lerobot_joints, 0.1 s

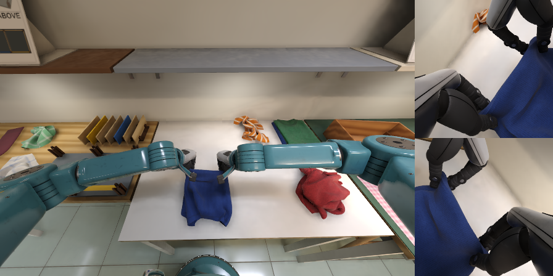R joints 80 35 -96 118 37 -71 73, 447 -72 845, -7 -2 -100, 94 34 -8, 3, tips 16 34 125, 22 52 126, 8 52 126. L joints 65 33 -78 116 33 -78 61, 454 65 847, -7 2 -100, -94 34 7, 2, tips 15 -35 125, 22 -52 126, 3 -52 126. Torso joints 282. Base. Head -1 46. Camera 159 -1 1338, 70 -1 -72, -2 -100 0
{"right_j1.pos": 79.8, "right_j2.pos": 34.8, "right_j3.pos": -96.4, "right_j4.pos": 118.4, "right_j5.pos": 36.9, "right_j6.pos": -70.9, "right_j7.pos": 73.3, "right_grip.pos": 4, "right_thumb_x.pos": 16.0, "right_thumb_y.pos": 33.5, "right_thumb_z.pos": 124.6, "right_index_x.pos": 22.2, "right_index_y.pos": 51.7, "right_index_z.pos": 126.1, "right_middle_x.pos": 8.0, "right_middle_y.pos": 52.3, "right_middle_z.pos": 126.2, "left_j1.pos": 64.6, "left_j2.pos": 32.8, "left_j3.pos": -78.3, "left_j4.pos": 116.5, "left_j5.pos": 33.3, "left_j6.pos": -78.5, "left_j7.pos": 60.8, "left_grip.pos": 2, "left_thumb_x.pos": 15.3, "left_thumb_y.pos": -35.0, "left_thumb_z.pos": 125.2, "left_index_x.pos": 21.8, "left_index_y.pos": -51.8, "left_index_z.pos": 126.1, "left_middle_x.pos": 3.5, "left_middle_y.pos": -52.1, "left_middle_z.pos": 125.7, "t1.pos": 282.0, "forward.pos": 0.0, "left.pos": 0.0, "turn_left.pos": 0.0, "pan.pos": -1.0, "tilt.pos": 45.9}

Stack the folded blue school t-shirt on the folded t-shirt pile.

{"right_j1.pos": 81.5, "right_j2.pos": 36.7, "right_j3.pos": -95.3, "right_j4.pos": 122.9, "right_j5.pos": 35.1, "right_j6.pos": -72.3, "right_j7.pos": 74.8, "right_grip.pos": 0, "right_thumb_x.pos": 18.9, "right_thumb_y.pos": 67.2, "right_thumb_z.pos": 109.6, "right_index_x.pos": 18.3, "right_index_y.pos": 29.1, "right_index_z.pos": 115.0, "right_middle_x.pos": 4.9, "right_middle_y.pos": 40.7, "right_middle_z.pos": 119.9, "left_j1.pos": 66.0, "left_j2.pos": 34.1, "left_j3.pos": -77.2, "left_j4.pos": 121.0, "left_j5.pos": 32.1, "left_j6.pos": -80.2, "left_j7.pos": 61.9, "left_grip.pos": 0, "left_thumb_x.pos": 18.9, "left_thumb_y.pos": -70.1, "left_thumb_z.pos": 108.8, "left_index_x.pos": 18.1, "left_index_y.pos": -28.7, "left_index_z.pos": 114.5, "left_middle_x.pos": 4.8, "left_middle_y.pos": -40.4, "left_middle_z.pos": 119.6, "t1.pos": 282.6, "forward.pos": 0.1, "left.pos": 0.0, "turn_left.pos": 0.0, "pan.pos": -1.0, "tilt.pos": 45.9}
